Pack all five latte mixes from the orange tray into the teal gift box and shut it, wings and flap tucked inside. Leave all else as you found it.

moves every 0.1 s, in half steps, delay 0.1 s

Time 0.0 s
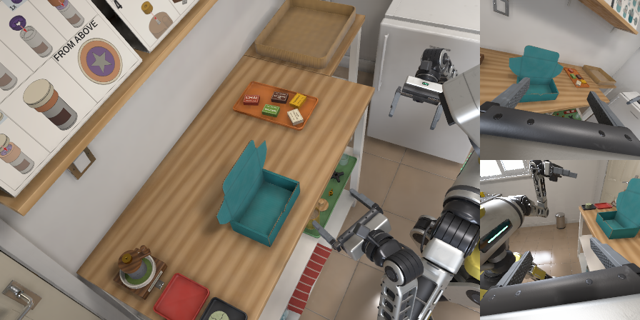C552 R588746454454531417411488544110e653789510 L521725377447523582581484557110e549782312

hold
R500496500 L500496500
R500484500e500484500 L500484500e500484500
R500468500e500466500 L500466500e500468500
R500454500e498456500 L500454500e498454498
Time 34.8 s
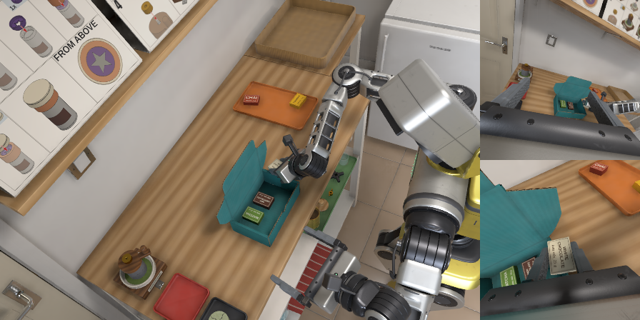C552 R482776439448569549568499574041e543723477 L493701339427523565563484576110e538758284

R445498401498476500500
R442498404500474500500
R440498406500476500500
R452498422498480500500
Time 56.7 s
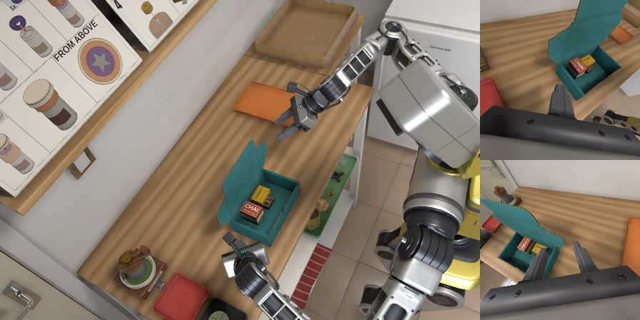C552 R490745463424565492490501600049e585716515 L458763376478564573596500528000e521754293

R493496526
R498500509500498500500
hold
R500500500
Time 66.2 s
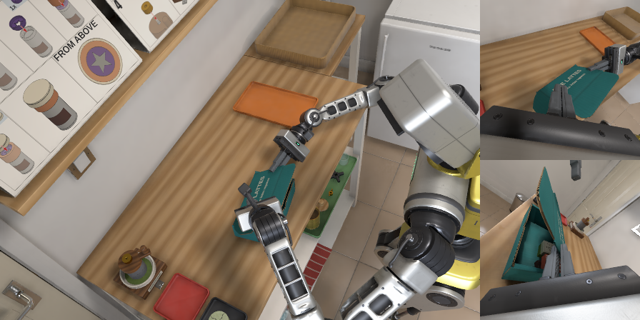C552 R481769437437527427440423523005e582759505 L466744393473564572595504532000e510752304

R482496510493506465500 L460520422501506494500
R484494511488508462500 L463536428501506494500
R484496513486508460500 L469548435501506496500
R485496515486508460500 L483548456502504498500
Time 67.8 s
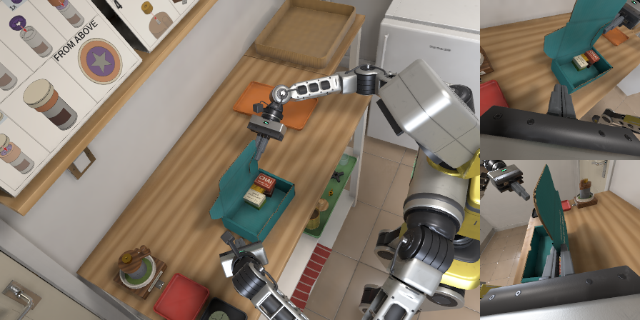C552 R469761445455543422414500550005e565744501 L458758374479564574596500527000e520753293

R500518502502500487500 L502506522498492498511
R496520501501500485500 L506512548498484498532
R492518500501500484500 L511516575496478499500e478524535
R490518500501500484500 L517520595495472497522e466532556
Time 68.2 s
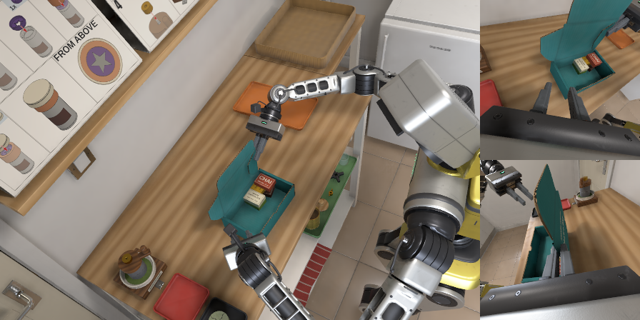C552 R468761445457545422414503550005e563743500 L459760384473566570593500537032e517755297

R490518500501500484500 L519524602495468497500e461534571
R494518499 L517524603496468499500e462536585
L514526601495468497500
R497518496502500491500 L516530601495468497500
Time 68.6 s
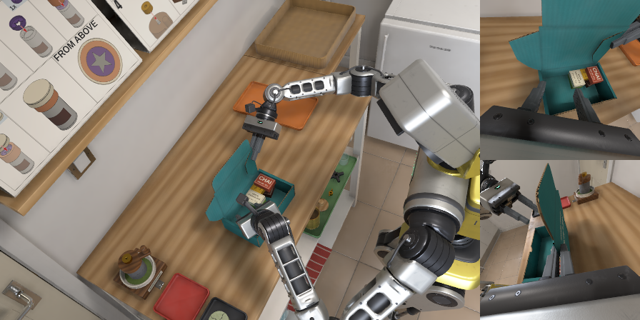C552 R467761446459547422414508550004e560742498 L464765406459569559582500557053e509763315

L516532599497470496500
L513534597497470496500
L513538595498472498500
L512540587498476498500e499508594
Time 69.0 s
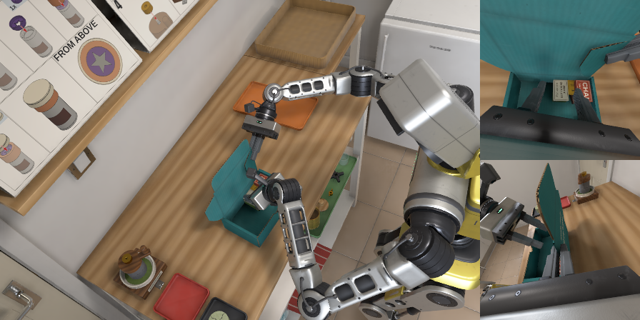C552 R466761446459547421414509550004e560741497 L467772428448571547567500574053e506768340

L501540557498486498500e494494552
L493536526e497496515
L491522508
hold
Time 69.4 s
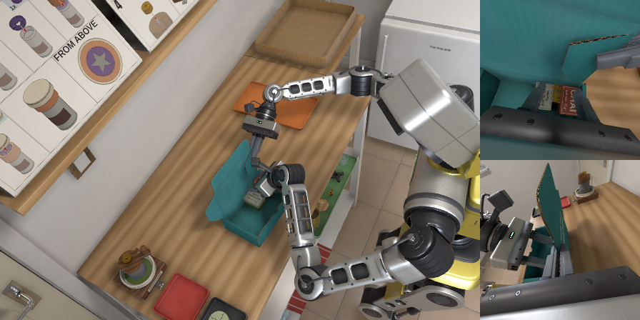C552 R466761446459547422414509550004e560741497 L467779436446572543562500578053e506768347

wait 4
L498502498
hold
hold
hold
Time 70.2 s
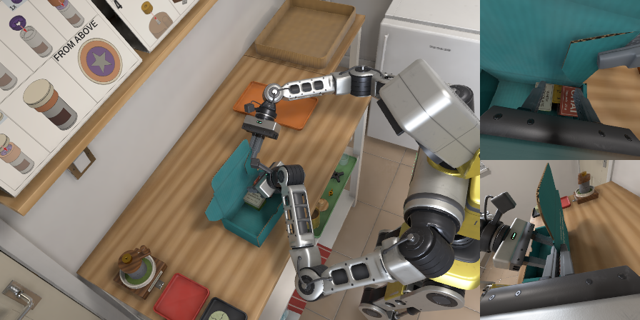C552 R466761446459547422414509550004e560741497 L467779436446572543562500578053e506768347

L498514502
L499524504
L499524504
L498516500
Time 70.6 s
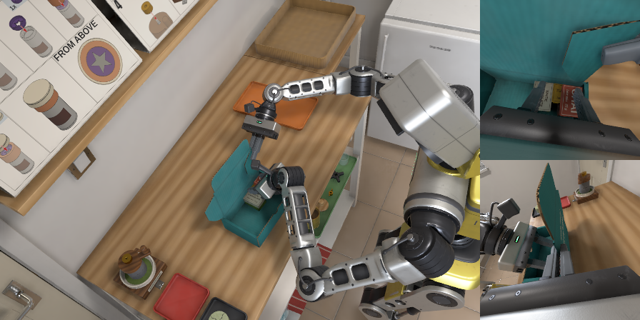C552 R466761446459547422414509550004e560741497 L467783437446572543562500578053e507769346

L495510495
L489510488
L485508478
L483508475498500500500
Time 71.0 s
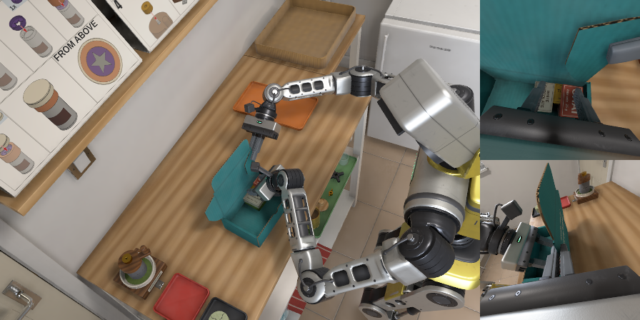C552 R466761446459547422414508550004e560741497 L466783435446572544563499578054e507769344

L483508477
L486506482
L499496494
L513486505
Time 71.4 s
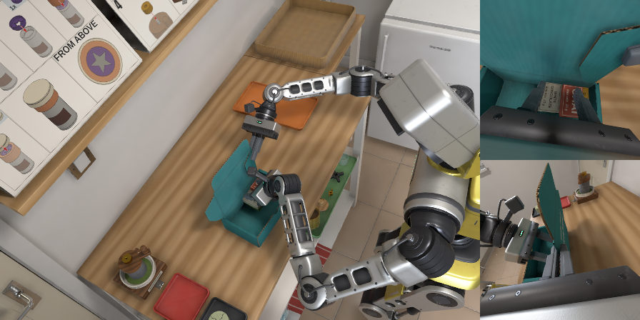C552 R466761446459547422414509550004e560741497 L464783432446572544563500578053e506769342

L522484516
L522492520
L513498514
hold
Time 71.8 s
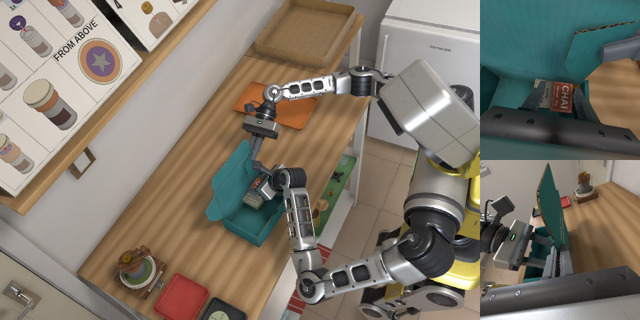C552 R466761446459547422414509550004e560741497 L469780435446572543563500578053e506769345

hold
L501512504500498498500
L503524505499494496500e499498506
L503530504e496494499
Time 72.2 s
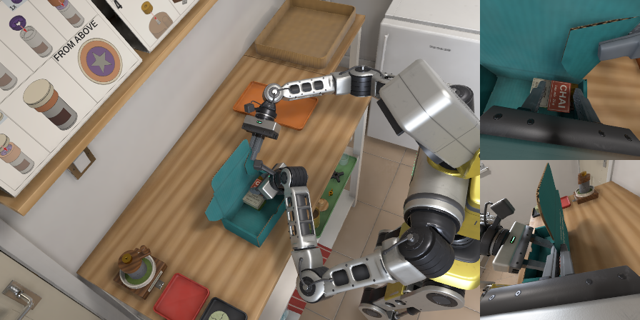C552 R466761446459547422414509550004e560741497 L470783436446573542561500580053e506769346

L500526500500498498500e496494493
L498518498
L498508500
hold
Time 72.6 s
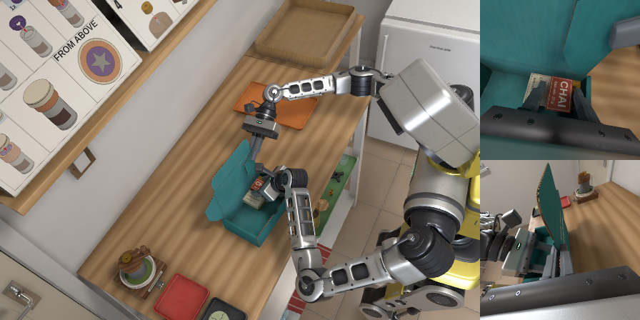C552 R466761446459547422414509550004e560741497 L470786436446573541560500580053e506768345

L500500500500500500482
hold
hold
L498502500
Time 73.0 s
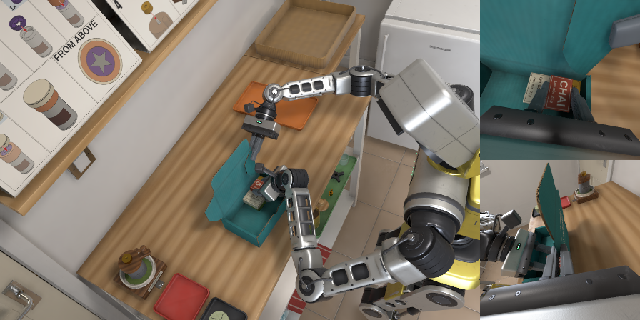C552 R466761446459547422414509550004e560741497 L470786436446573541560500580041e506768345

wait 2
L495496495
L490492490
L482494479500502500500
L474500471
L473502467500502500500
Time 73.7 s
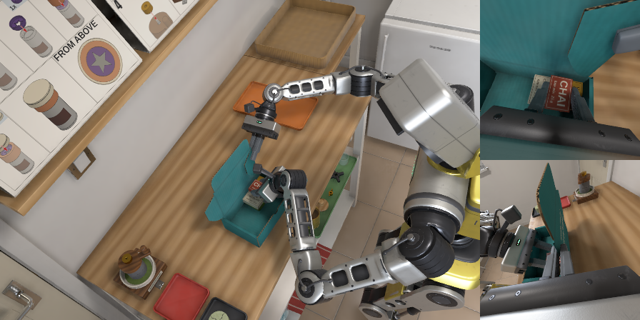C552 R466761446459547422414509550004e560741497 L466785432446573542561500579041e505767341

L476502470500502500500
L484506483
L493508493500500500511
L498506498
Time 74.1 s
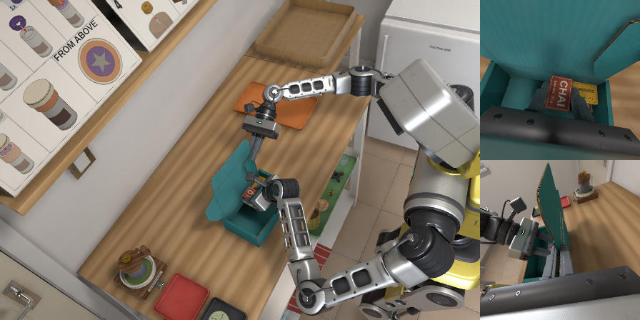C552 R466761446459547422414509550004e560741497 L463786428446573542562500579041e505767337

L498504500
hold
hold
hold
L504480497500502500500
